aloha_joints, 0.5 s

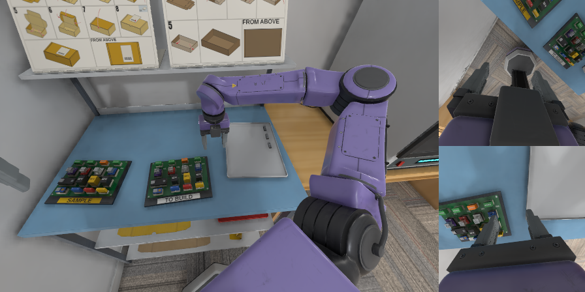R joints 136 58 46 112 82 95 41, 464 -271 124, 0 1 -100, -44 -90 -1, 60. L joints 152 43 54 100 -8 -117 84, 441 210 309, 0 0 -100, 0 -100 0, 94. Torso joints 657. Base. Head -35 48. Camera 115 -46 572, 55 -39 -74, -58 -82 0
[2.660, 0.757, 0.937, 1.753, -0.140, -2.049, 1.470, 1.00, 2.377, 1.006, 0.807, 1.956, 1.434, 1.655, 0.717, 0.64, 0.657, 0.000, 0.000, 0.000, -0.616, 0.835]

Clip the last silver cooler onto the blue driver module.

[2.660, 0.756, 0.937, 1.753, -0.140, -2.049, 1.471, 1.00, 2.417, 1.064, 0.759, 1.952, 1.397, 1.689, 0.645, 0.64, 0.657, 0.000, 0.000, 0.000, -0.615, 0.835]
